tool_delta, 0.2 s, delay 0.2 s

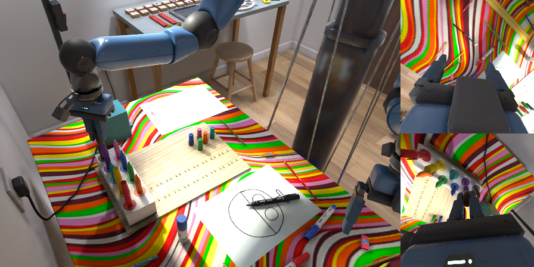R -264 516 559, -5 100 0, -98 -4 21, 15. L 317 477 257, -15 94 -32, -91 0 42, 94. Base. Camera 711, 0 67 74, 100 0 0

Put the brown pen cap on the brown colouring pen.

R497494522498498500490 L501502501500500500500 B500500500
